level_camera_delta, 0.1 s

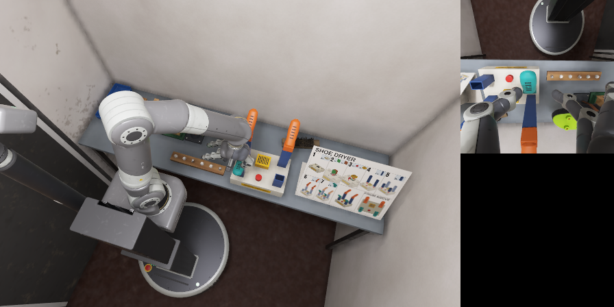R 8 1083 497, -3 100 4, -94 -4 33, 57, tips 0 -41 176, 30 124 157, 0 39 178, -30 124 157. Base. Camera 1368, -1 90 44, 100 1 0

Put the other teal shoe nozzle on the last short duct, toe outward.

R459503541501513501501t500500500i500500500m500500500r500501499 B500500500
